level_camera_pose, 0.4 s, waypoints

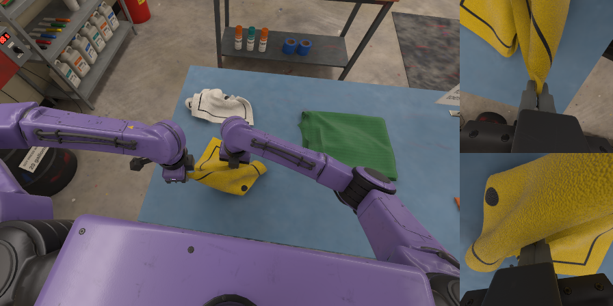R 17 657 286, 0 100 0, -99 0 14, 4. L -140 574 215, 0 100 0, 3 0 -100, 7. Base. Head 9 63. Camera 1536, 0 89 45, 100 0 0
R504664322500600500401500514004 L465644304500600500503500400007 B500500500 E500500

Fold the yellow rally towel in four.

R506656322500600500403500524000 L466639304500600500502500400006 E500499
